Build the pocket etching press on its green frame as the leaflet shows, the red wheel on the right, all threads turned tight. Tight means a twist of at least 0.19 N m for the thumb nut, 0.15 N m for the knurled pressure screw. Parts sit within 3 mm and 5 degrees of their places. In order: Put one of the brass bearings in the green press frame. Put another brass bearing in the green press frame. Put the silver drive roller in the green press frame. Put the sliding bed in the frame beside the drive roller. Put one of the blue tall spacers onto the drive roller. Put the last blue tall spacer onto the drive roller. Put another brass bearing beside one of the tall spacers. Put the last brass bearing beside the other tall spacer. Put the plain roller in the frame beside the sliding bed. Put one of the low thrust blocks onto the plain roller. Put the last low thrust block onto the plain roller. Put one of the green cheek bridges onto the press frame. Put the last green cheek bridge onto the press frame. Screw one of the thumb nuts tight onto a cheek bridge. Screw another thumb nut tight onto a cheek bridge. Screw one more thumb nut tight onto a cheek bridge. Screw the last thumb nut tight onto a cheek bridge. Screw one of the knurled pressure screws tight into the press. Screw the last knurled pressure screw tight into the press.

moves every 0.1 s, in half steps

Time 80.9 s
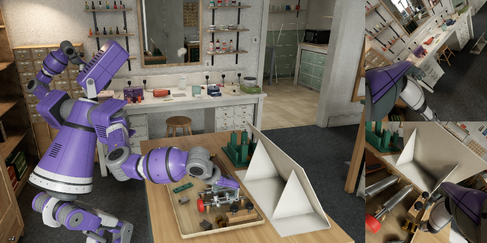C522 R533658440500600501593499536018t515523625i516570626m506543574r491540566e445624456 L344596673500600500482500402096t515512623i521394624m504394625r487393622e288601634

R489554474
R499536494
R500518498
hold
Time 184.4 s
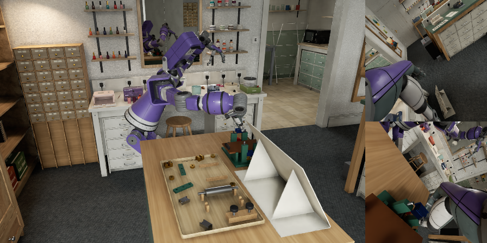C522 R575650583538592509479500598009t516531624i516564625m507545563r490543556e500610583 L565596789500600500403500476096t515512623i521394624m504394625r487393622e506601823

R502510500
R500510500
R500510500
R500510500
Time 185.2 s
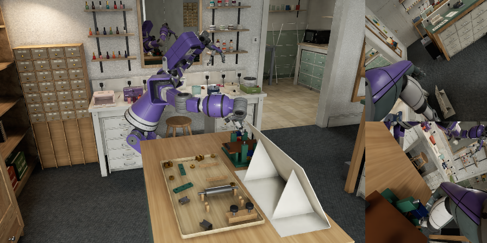C522 R576655583538592509479500598009t516531624i516564625m507545563r490543556e500612583 L565596789500600500403500476096t515512623i521394624m504394625r487393622e506601823

R500510500
R500510500
R500512500
R500512502
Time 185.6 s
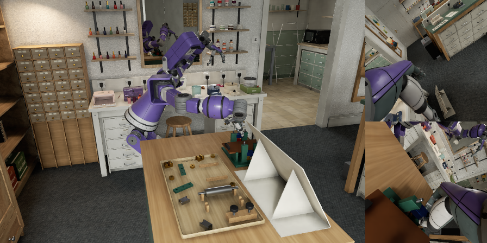C522 R576657583538592509479500598009t516531624i516564625m507545563r490543556e499613583 L565596789500600500403500476096t515512623i521394624m504394625r487393622e506601823

R500510502
R500510500
R500510500
R500512500
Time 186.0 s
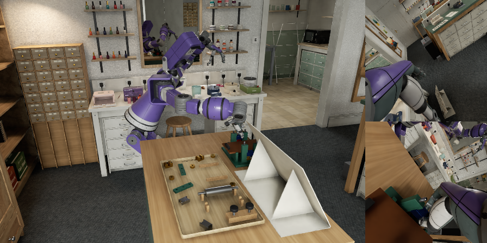C522 R576660583538592509479500598009t516531624i516564625m507545563r490543556e499614583 L565596789500600500403500476096t515512623i521394624m504394625r487393622e506601823

R500512500
R500510500
R500510500
R500510500
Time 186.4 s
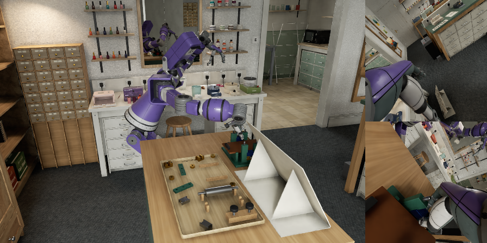C522 R576662583538592509479500598009t516531624i516564625m507545563r490543556e499615583 L565596789500600500403500476096t515512623i521394624m504394625r487393622e506601823

R500508500
hold
hold
Rt503521493i503478492
R502502500t501500500i500499500
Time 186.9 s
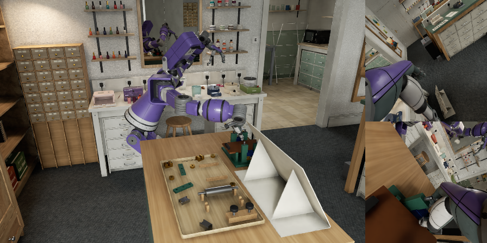C522 R576663583539592509479500598009t516531624i516564625m507545563r490543556e499615583 L565596789500600500403500476096t515512623i521394624m504394625r487393622e506601823

R502500500t500499500i500501500
Rt500499500i500501500
Rt500498500i500501500
Rt500497500i500502500
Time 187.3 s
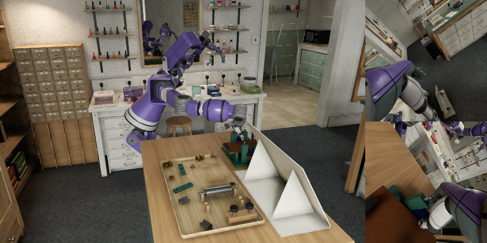C522 R576663583538592509479500598013t516528624i516567626m507545563r490543556e499615583 L565596789500600500403500476096t515512623i521394624m504394625r487393622e506601823

Rt500496500i500503500
Rt500496500
R500496500t500495500i500501500m500500501r500500501
R500476500t500495500m500499505r500499505
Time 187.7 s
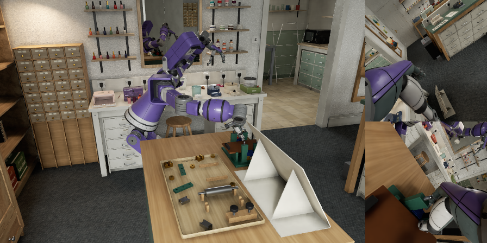C522 R576662583538592509479500598019t515524624i516570626m507545563r490543556e500615583 L565596789500600500403500476096t515512623i521394624m504394625r487393622e506601823

R500450500t500498500m500500506r500499505e502476500
R498424500t500501501m500500506r500499505
R496408499500504500500i499501500m500500506r500499505
R482430493500522502500m500500502r500499504
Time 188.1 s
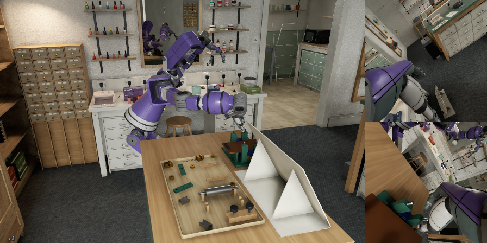C522 R575647583539592508480500598020t515522625i516570626m507544571r490541563e499609583 L565596789500600500403500476096t515512623i521394624m504394625r487393622e506601823

R466460484500544502500t500501500m500500502r500499503
R455482480502556500500m500500502
R453496481502558500500
R456502484500556502500
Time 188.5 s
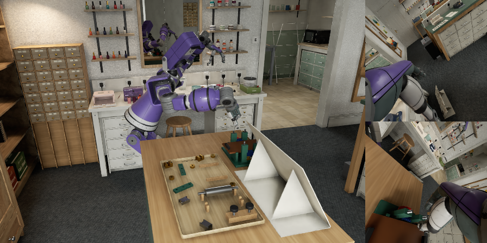C522 R567642579538592494517500599019t515523625i515571626m507544573r490540566e480610578 L565596789500600500403500476096t515512623i521394624m504394625r487393622e506601823

R458502484500558502500
R460504482502558500500
R458508482502558502500
R458510482502556502500
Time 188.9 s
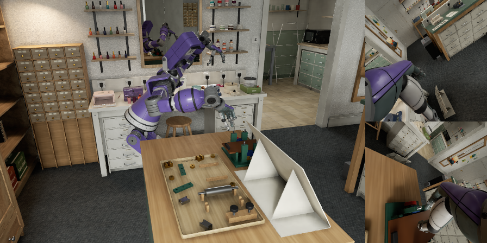C522 R558643575531593479557500582019t515523625i515571626m507544574r490540566e462613577 L565596789500600500403500476096t515512623i521394624m504394625r487393622e506601823

R458514482500558502500e433518510 Le500498500
R458518482500558502500
R458522482502556500500
R457526480502556500500
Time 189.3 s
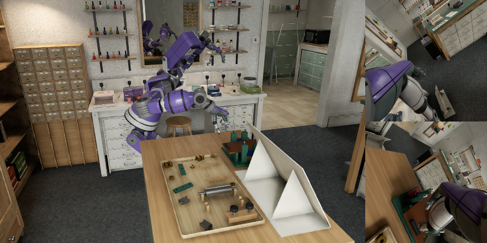C522 R548647570519593468587500550019t515523625i515571626m507544574r490540566e448616580 L565596789500600500403500476096t515512623i521394624m504394625r487393622e506601823

R457526480502558500500
R459526480502560500500e462504512
R459524480502558502500e471506510
R461524479502556502500e479502508
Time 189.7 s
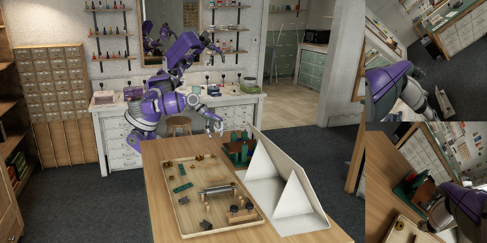C522 R539652566506593464599499514019t515523625i515571626m507544574r490540566e439617583 L565596789500600500403500476096t515512623i521394624m504394625r487393622e506601823

R461524479500558500500e483502506
R459526480500560500500
R461524479502558500500
R461526477502558500500
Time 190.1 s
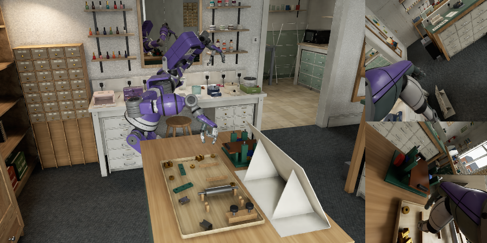C522 R529658561489594467594499466019t515523625i515571626m507544574r490540566e437617584 L565596789500600500403500476096t515512623i521394624m504394625r487393622e506601823

R459526478500558502500
R461524479500556502500e507504494
R463522481500552500500
R470518484500542500500
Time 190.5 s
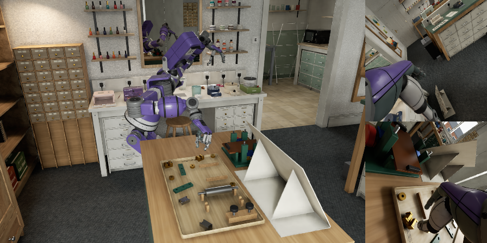C522 R520663557477594475572500431019t515523625i515571626m507544574r490540566e438617583 L565596789500600500403500476096t515512623i521394624m504394625r487393622e506601823

R479512488500528502500
R491506494500514500500
R498502498500504500500
R500500500
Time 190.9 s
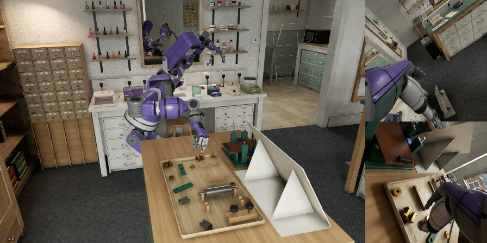C522 R517665556473594479562500422019t515523625i515571626m507544574r490540566e439617583 L565596789500600500403500476096t515512623i521394624m504394625r487393622e506601823

hold
R500502500
R500516498
R500530498
R500536498
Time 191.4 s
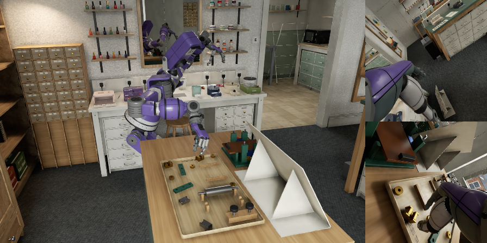C522 R517668555473594479562500422019t515523625i515571626m507544574r490540566e439616583 L565596789500600500403500476096t515512623i521394624m504394625r487393622e506601823

R500536498
R500532500
R500526500e502508498
R500516500
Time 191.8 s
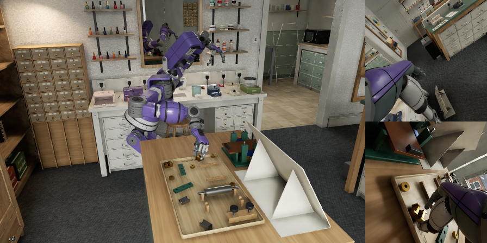C522 R517675555473594479563500422019t515523625i515571626m507544574r490540566e439617583 L565596789500600500403500476096t515512623i521394624m504394625r487393622e506601823

R500506500
hold
hold
Rt500503500i500496500
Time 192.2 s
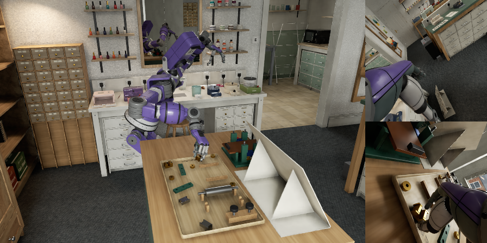C522 R517676555473594479563500422019t515523625i515571626m507544574r490540566e439617583 L565596789500600500403500476096t515512623i521394624m504394625r487393622e506601823

Rt500506500i500494500
Ri500494500
Rt499500500i501493500
Rt500501499i500497499
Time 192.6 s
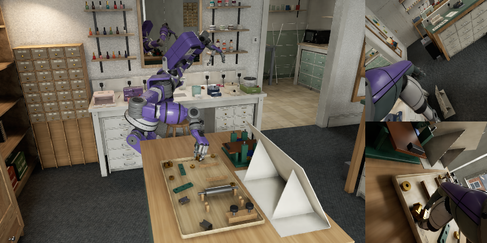C522 R517676555473594479563500422013t515526625i515564626m507544574r490540566e439617583 L565596789500600500403500476096t515512623i521394624m504394625r487393622e506601823

Rt502518495i503483494m500500499r500500499
Rt504535486i506470486m500500497r500500497
Rt505544478i508461478
Rm500500497r500500497
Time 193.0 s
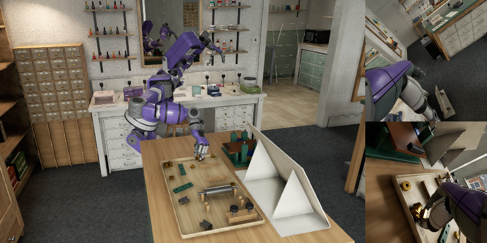C522 R517676555473594479563500422009t515530624i515563625m507544571r490540563e439617583 L565596789500600500403500476096t515512623i521394624m504394625r487393622e506601823

Ri508461478m500500497r500500497
Rm500500497
Ri508460477m500500497r500500497
hold
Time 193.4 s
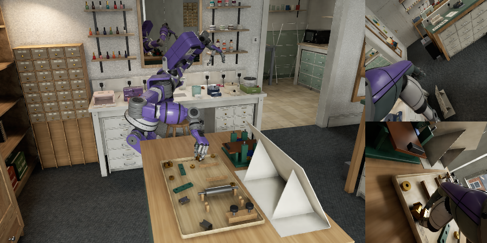C522 R517676555473594479563500422009t515531624i516564625m507544567r490540559e439617583 L565596789500600500403500476096t515512623i521394624m504394625r487393622e506601823

R500496500i508459477m500500497r500501497
R500478500
R504458499m500500497
R526440497500504500500m500501498r500501499
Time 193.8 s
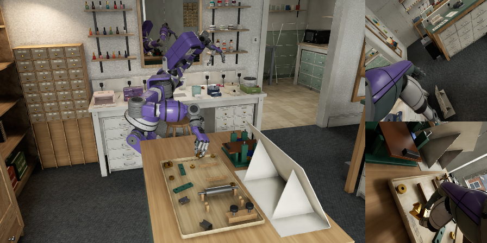C522 R518670555473594479562500422009t515531624i516564625m507544564r490541557e439617583 L565596789500600500403500476096t515512623i521394624m504394625r487393622e506601823

R550432494502510500500
R572436492502516500500
R584444491502518498500t506540480r500501499
R592446492500518498500
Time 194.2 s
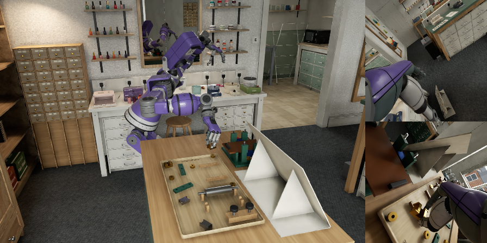C522 R533657553472595483553500415009t515531624i516564625m507545563r490542556e455615578 L565596789500600500403500476096t515512623i521394624m504394625r487393622e506601823

R590448490500520498500
R590446490502520498500
R590448490502520498500
R590454490500520498500e608474517 Le498500500
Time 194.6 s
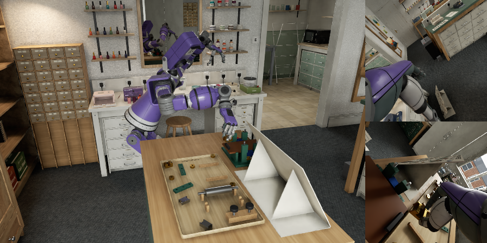C522 R553646551471595489539502408009t516531624i516564625m507545563r490543556e479611578 L565596789500600500403500476096t515512623i521394624m504394625r487393622e506601823

R594460489497520496500e609470527
R595470487497520496500
R595486487500520498500
R578512490500516498500
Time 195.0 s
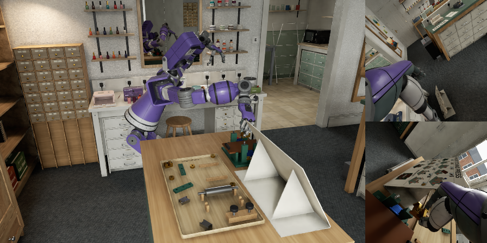C522 R573641549471595494525502403009t516531624i516564625m507545563r490543556e504606586 L565596789500600500403500476096t515512623i521394624m504394625r487393622e506600823

R554536493498510498500
R527544494
R507538496498502498500
R499522496
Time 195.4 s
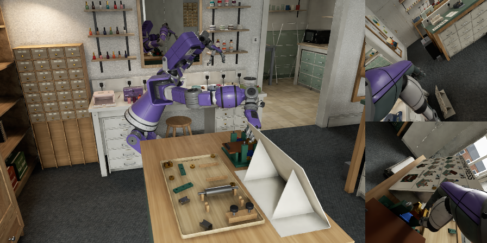C522 R578649548471596495521501402009t516531624i516564625m507545563r490543556e513608590 L565596789500600500403500476096t515512623i521394624m504394625r487393622e506601823

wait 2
R500500500
hold
R498500500498500498500
R496500501
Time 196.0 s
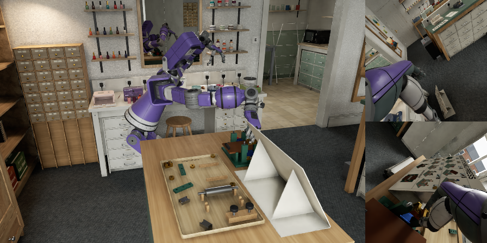C522 R578649548472596494521500402009t516531624i516564625m507545563r490543556e512609590 L565596789500600500403500476096t515512623i521394624m504394625r487393622e506601823

R496504499
R498508498
R500510500
R500510500
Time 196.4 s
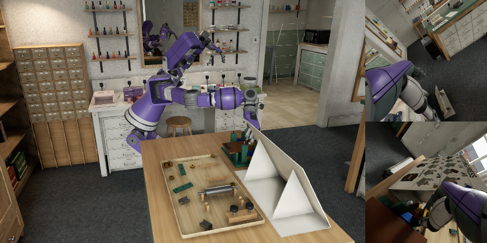C522 R578651548472596493521499402009t516531624i516564625m507545563r490543556e511610589 L565596789500600500403500476096t515512623i521394624m504394625r487393622e506601823

R500510500
R500510500
R500510500
R500510500
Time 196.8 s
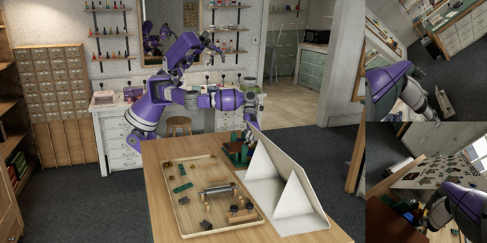C522 R578653548472596493521499402009t516530624i516564625m507545563r490543556e511611589 L565596789500600500403500476096t515512623i521394624m504394625r487393622e506601823

R500510500
R500510500
R500510500
R500510500
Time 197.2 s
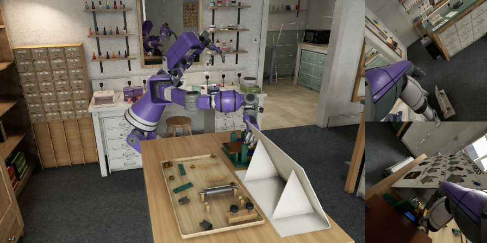C522 R578655548472596493521499402009t516530624i516564625m507545563r490543556e511612589 L565596789500600500403500476096t515512623i521394624m504394625r487393622e506601823

R500512500
R500510500
R500510500
R500510500
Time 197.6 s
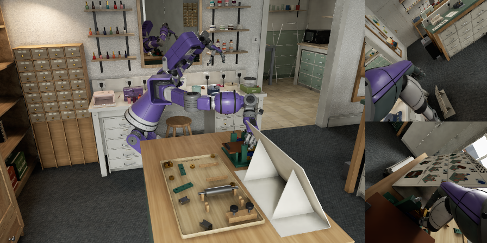C522 R578658548472596493521499402009t516530624i515564625m507545563r490543556e511613589 L565596789500600500403500476096t515512623i521394624m504394625r487393622e506601823

R500510500
R500510500
hold
hold
